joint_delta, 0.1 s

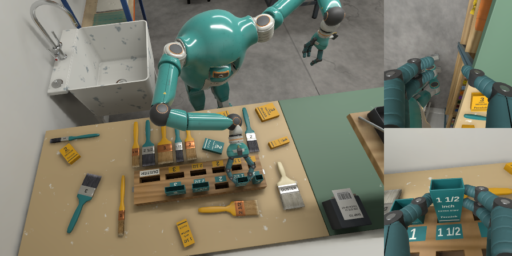R joints 107 57 -87 108 -156 83 15, 680 -172 118, 87 -23 -43, -27 -96 -4, 41, tips 0 -30 146, 12 28 147, -12 29 146. L joints 109 134 -70 134 -64 93 18, 276 422 177, -1 1 -100, 99 -16 -1, 41, tips 0 29 146, 12 -29 147, -12 -29 147. Torso joints 398. Base. Camera 842 -411 1010, -46 14 -88, 37 93 -5

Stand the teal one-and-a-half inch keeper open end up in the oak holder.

R488477479504448532518485t500505499i500495499m500496499 L500500500500500500500501t500500500i500500500m500500500 B500500500
